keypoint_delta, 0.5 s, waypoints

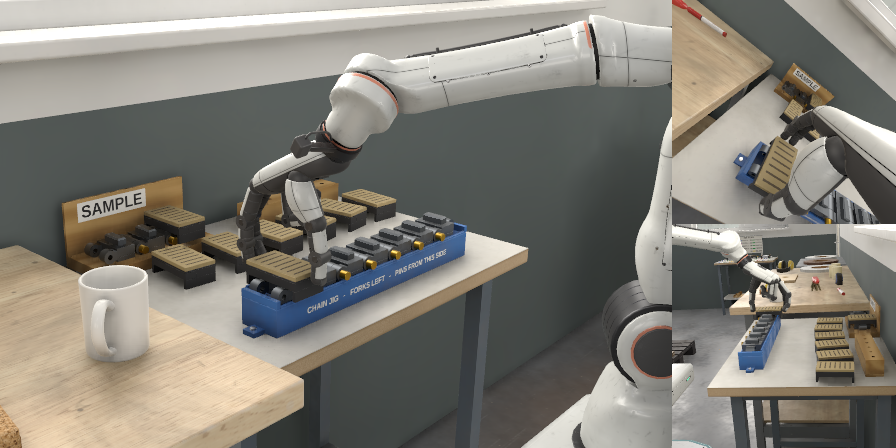R -65 441 1155, 0 100 -1, -75 1 67, 110, tips 22 1 177, 34 132 178, 9 132 178, -14 57 86, -31 57 77. Base. Camera 538, 1 32 95, 100 -2 0

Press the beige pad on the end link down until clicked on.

R500478499488500513513499491t500510500i500490500m500490500r500500508l501499507 B500500500
